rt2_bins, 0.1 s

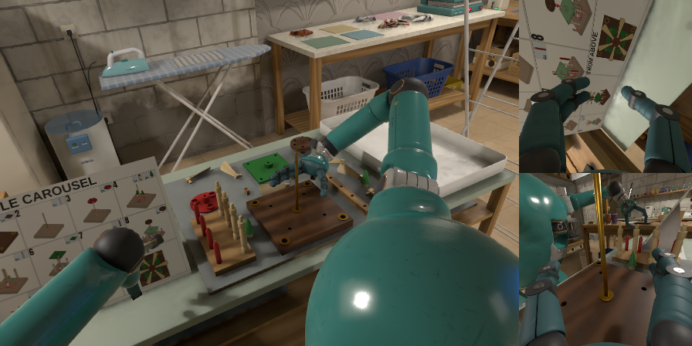R 360 -342 111, 1 100 0, 100 -1 0, 126, tips 0 -76 145, 12 73 147, -12 74 147. L 565 95 122, 59 -26 -77, -72 27 -64, 45, tips 0 32 145, 12 -30 147, -12 -30 147. Base. Camera 37 359 671, 45 -71 -55, -87 -49 -8

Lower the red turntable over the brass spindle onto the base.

0 129 116 128 128 127 128 0 128 130 128 128 127 128 128 126 128 128 128 128 128 128 128 164 128 128 128 128 128 128 128 128 128 128 128 128
